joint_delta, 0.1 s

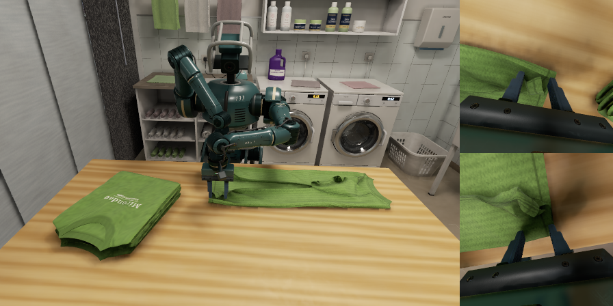R joints 142 -8 -135 112 -34 40 61, 333 16 35, 0 0 -100, 15 -99 0, 45. L joints 89 13 -85 68 87 -94 -118, 547 47 35, 0 0 -100, 14 -99 0, 45. Torso joints 255. Base. Camera 1320 216 621, -87 -14 -46, -17 99 2

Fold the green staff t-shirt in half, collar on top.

R495495496501497492503500 L495500498500497505500500
